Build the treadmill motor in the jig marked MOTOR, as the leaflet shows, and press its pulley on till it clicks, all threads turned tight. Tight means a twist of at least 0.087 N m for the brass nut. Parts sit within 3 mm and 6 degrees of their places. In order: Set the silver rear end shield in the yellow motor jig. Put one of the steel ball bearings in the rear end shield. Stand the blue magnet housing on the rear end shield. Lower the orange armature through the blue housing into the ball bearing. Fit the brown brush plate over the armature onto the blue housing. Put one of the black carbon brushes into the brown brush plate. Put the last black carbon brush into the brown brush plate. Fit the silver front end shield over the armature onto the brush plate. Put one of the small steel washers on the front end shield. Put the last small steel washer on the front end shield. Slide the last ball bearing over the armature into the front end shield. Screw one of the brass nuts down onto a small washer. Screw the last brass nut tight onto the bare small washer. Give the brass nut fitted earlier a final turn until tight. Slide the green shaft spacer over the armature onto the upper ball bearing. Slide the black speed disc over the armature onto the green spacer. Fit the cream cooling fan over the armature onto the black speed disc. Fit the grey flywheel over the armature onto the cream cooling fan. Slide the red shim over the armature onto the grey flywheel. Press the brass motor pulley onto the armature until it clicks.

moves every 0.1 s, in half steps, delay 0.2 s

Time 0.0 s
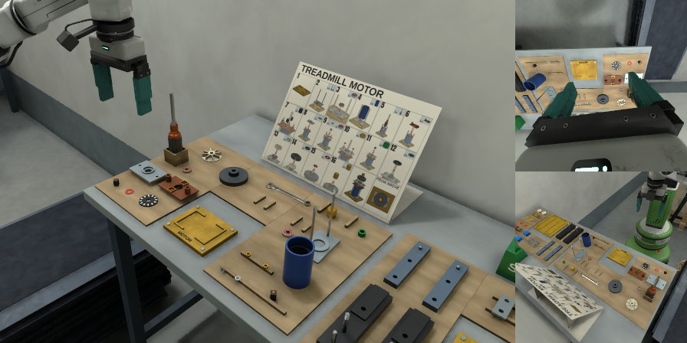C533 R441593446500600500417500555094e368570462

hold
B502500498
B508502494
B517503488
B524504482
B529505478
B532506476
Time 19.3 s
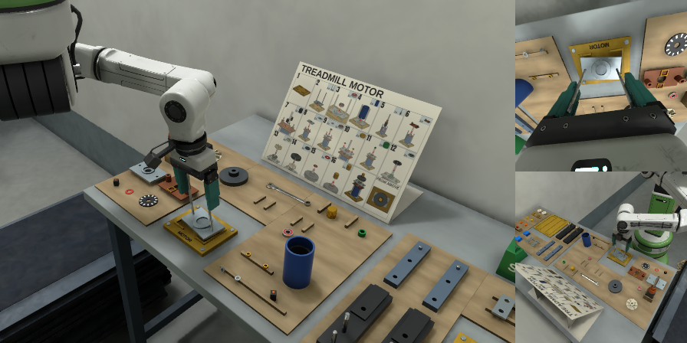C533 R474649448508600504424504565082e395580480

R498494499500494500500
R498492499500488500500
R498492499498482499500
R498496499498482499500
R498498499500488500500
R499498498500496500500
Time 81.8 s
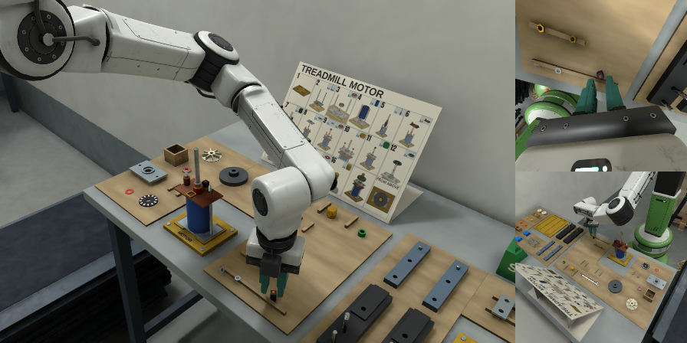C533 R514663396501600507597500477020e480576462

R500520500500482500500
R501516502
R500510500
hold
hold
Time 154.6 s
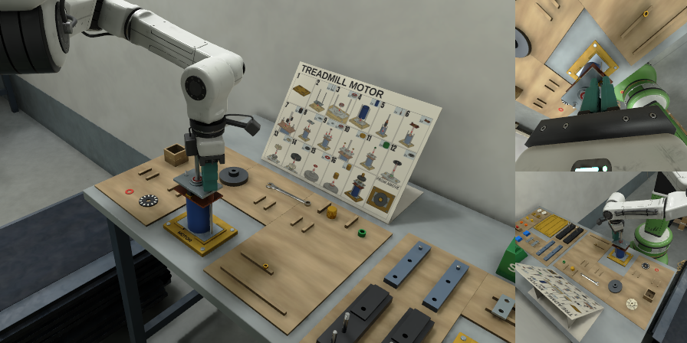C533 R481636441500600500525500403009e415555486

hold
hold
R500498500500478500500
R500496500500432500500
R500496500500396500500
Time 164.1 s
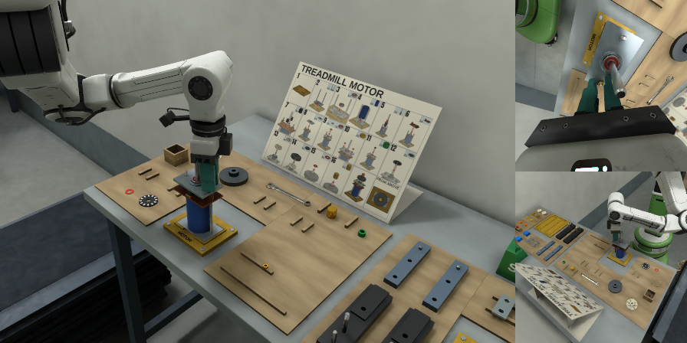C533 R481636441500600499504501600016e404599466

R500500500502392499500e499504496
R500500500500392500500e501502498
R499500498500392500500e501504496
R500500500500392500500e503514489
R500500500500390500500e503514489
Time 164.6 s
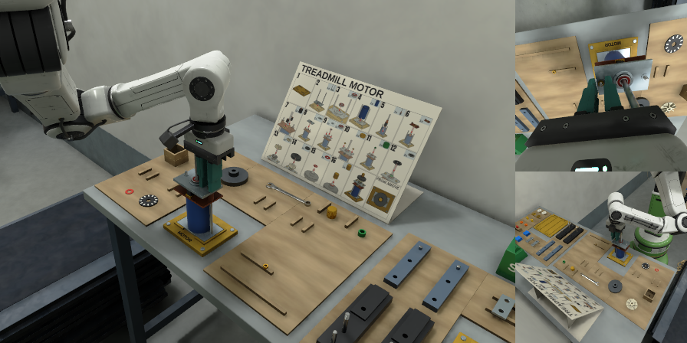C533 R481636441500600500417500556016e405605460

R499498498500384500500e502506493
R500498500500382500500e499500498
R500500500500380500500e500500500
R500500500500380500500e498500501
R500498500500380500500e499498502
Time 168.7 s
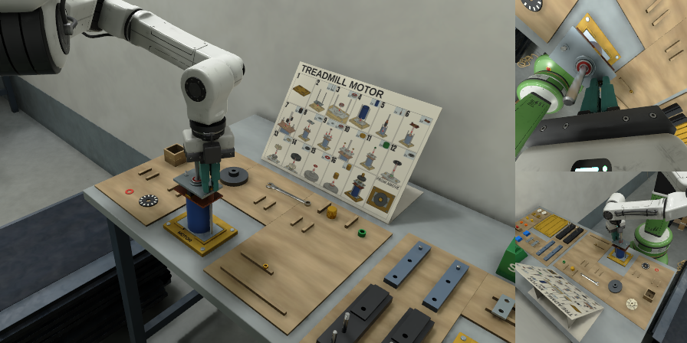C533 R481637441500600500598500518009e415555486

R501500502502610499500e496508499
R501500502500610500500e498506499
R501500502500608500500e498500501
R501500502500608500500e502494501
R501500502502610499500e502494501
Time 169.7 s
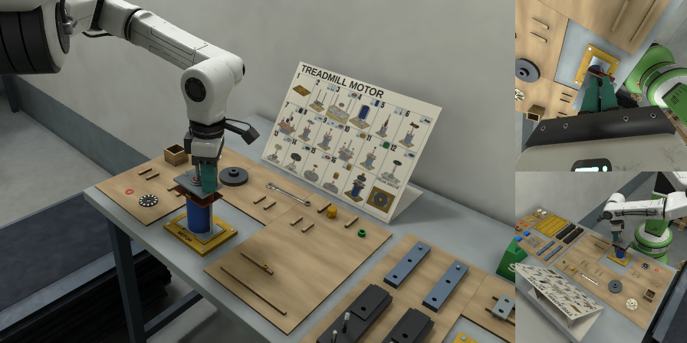C533 R481637441500600500487500401009e415555486

R502500499500500500510
R500500500500500500505
hold
hold
hold
hold
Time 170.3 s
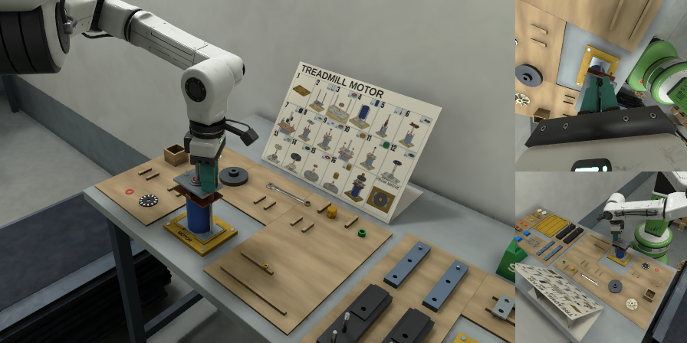C533 R481637441500600500484500401013e415556486

hold
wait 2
R500482500
R503464497e494494502
R516454489e513494502
R529462477500500500505
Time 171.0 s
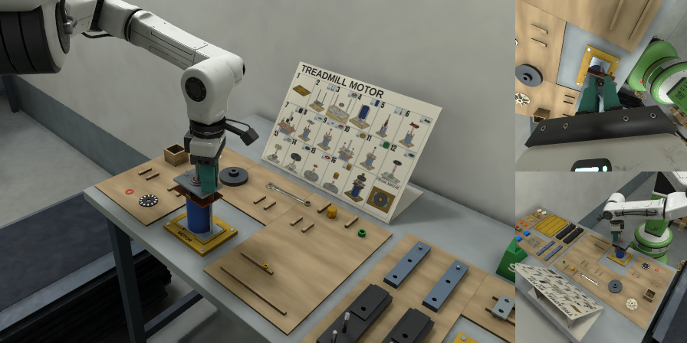C533 R481636441500600500484500401014e415555486

R546506464500502500500
R555554455500504500500
R561580451
R561582451500504500500
R561582451
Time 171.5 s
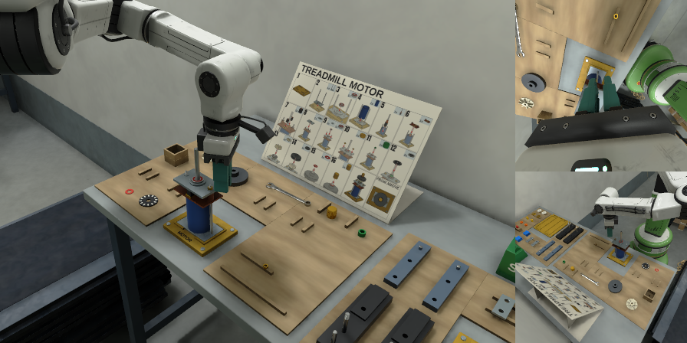C533 R490634434500600500482500402017e427559486

R561582453499502498500
R558576456499502498500
R551568460500504500500
R538552468
R525534480
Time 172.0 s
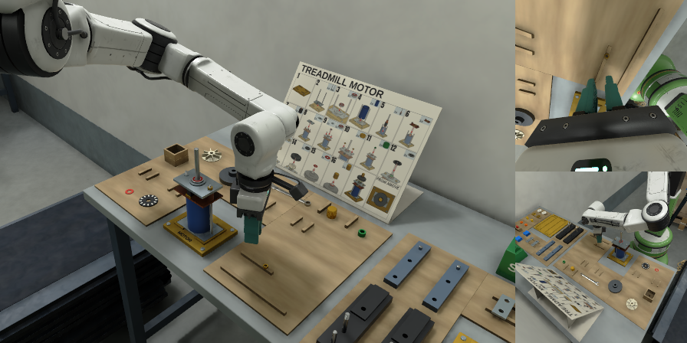C533 R505656422500600500480500402019e449576478

R512516492501500498500
R505504496
hold
R500498500
hold
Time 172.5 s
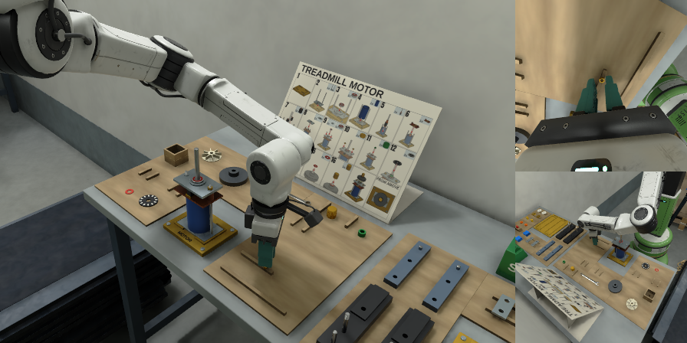C533 R512665417500600500479500402019e456581473

hold
R498512499500502500500
R498522499
R498524499
R498516499
R498508499
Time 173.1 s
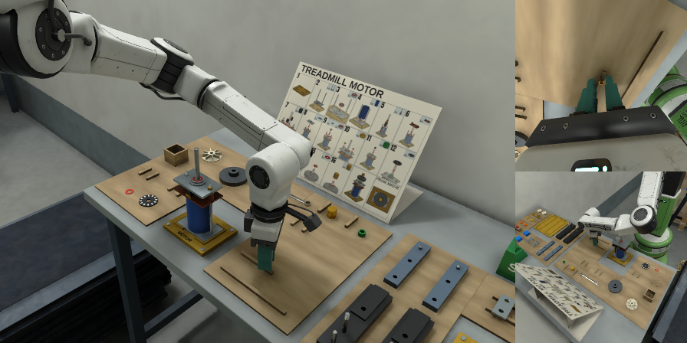C533 R511667417500600500478500402019e456582473

R500502500
hold
R500500500500500500493
hold
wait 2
R500498500500500500496
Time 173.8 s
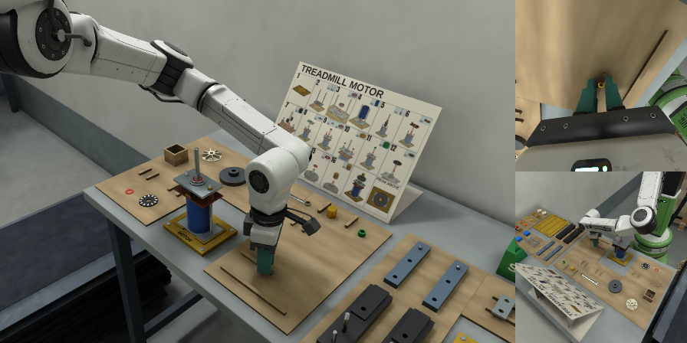C533 R511669417500600500478500402018e456584472

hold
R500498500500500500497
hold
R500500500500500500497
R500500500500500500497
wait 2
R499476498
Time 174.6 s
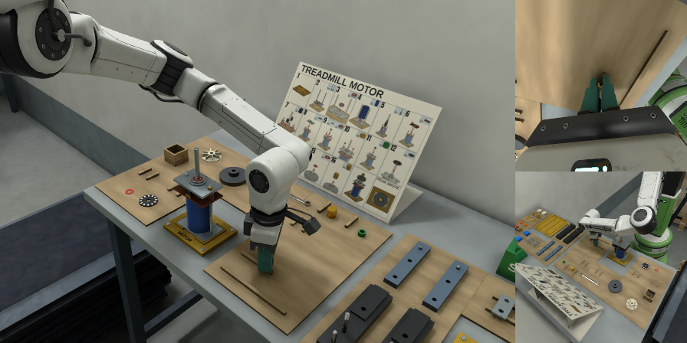C533 R511669417500600500478500402009e456583472

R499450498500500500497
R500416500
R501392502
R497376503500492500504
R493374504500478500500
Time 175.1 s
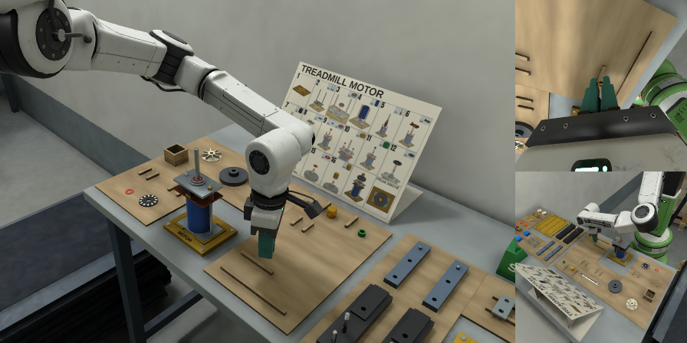C533 R511656417500600500478500402010e456579474

R484386511500448500500
R475406520499420502500
R470438526499402502500
R468468526500394500500
R466482527500392500500e450518506
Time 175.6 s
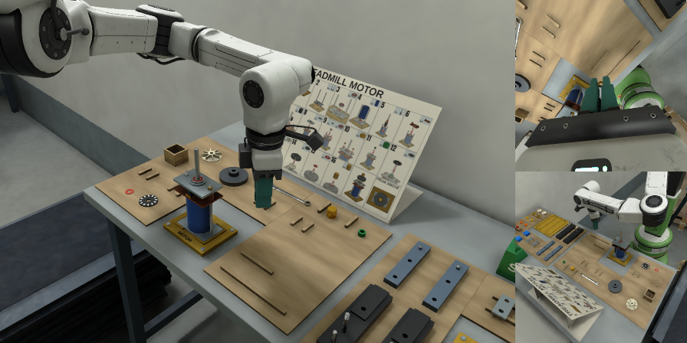C533 R507628420500600500521500402009e452567480

R467484529500392500500
R467484529500390500500
R468484526500390500500e454502505
R468484526501392502500e459488508
R467484529501392502500e454494505
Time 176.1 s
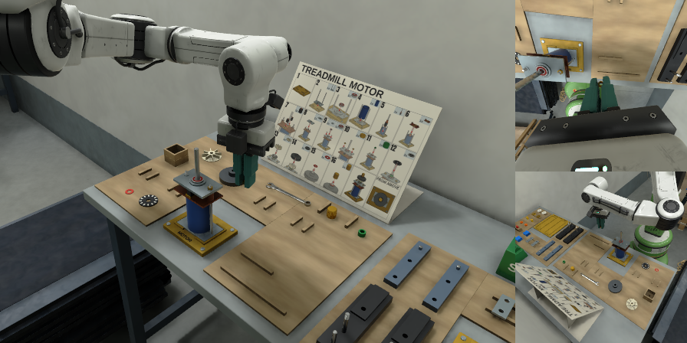C533 R499623427501600500593499464009e438572482

R467484529500392500500e452482508
R468482526500392500500e452482508
R468482526500392500500e454480505
R468484526500390500500e453480503
R466484527500390500500e450488500
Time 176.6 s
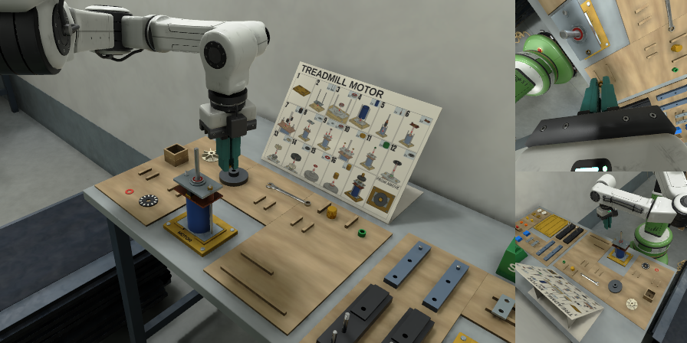C533 R490618434500600500582500558009e426568484

R466484527498392501500e446480501
R467484529500392500500e448476501
R467482529501392502500e451488496
R468482526500392500500e451504489
R468484526500392500500e448480494
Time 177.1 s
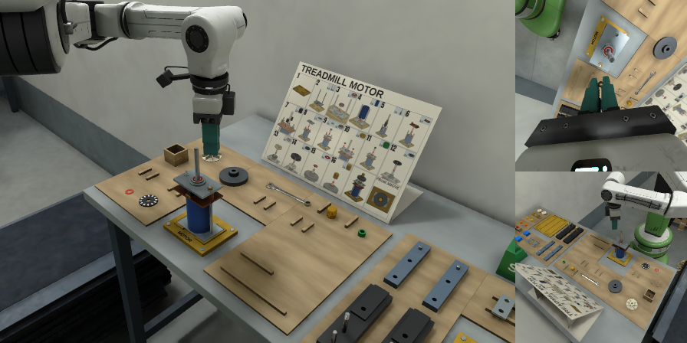C533 R481614442500600500496500600009e412563484

R468484526500392500500e448474494
R466482527500392500500e451484489
R466484527500390500500e452500485
R468490526500392500500e450486487
R472518525500400500500e450490486
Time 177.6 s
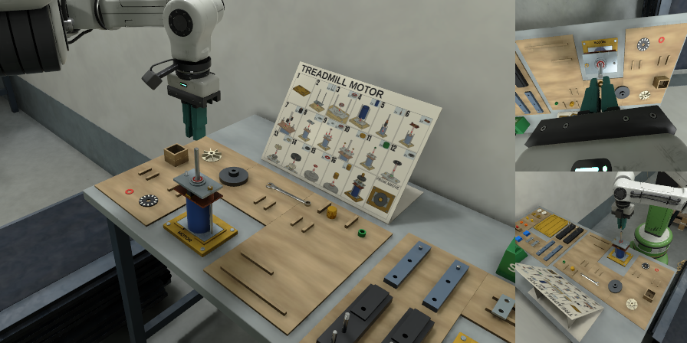C533 R474610448500600500420500560009e399560482

R473552522500414500500e456518478
R483582513500446500500e468548476
R493594506500476500500e483558478
R501582502e494544485
R500556500
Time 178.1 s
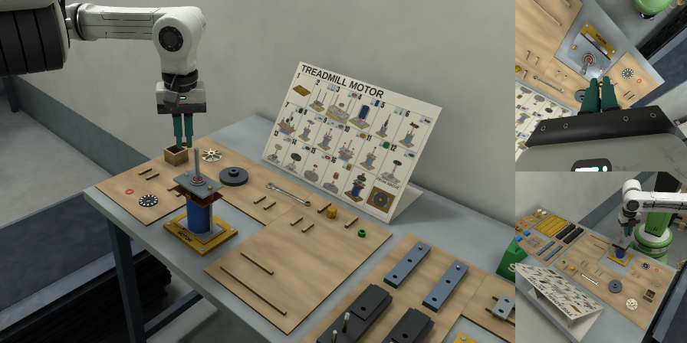C533 R466621454500600500401500483009e387563477

R499528498
hold
R500500500
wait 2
R500508500500500500490
R500518500500494500500
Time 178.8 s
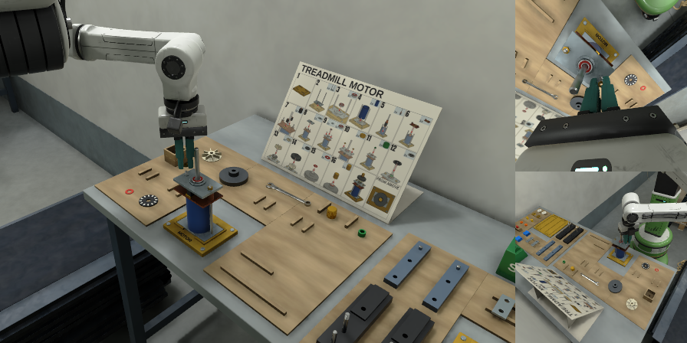C533 R466632454500600500402500482009e386570474

R500518500500460500500
R500510500500426500500
R500506500500408500500e498546478
R500506500502404499500
R500506500502404499500
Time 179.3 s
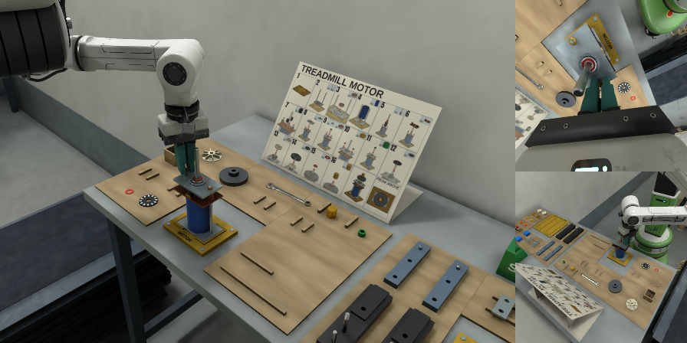C533 R466635454500600500414500448009e386576472

R500506500500420500500e499542475
R500504500500492500500
R500500500500570500500
R500502500500610500500e503442532
R500502500500620500500
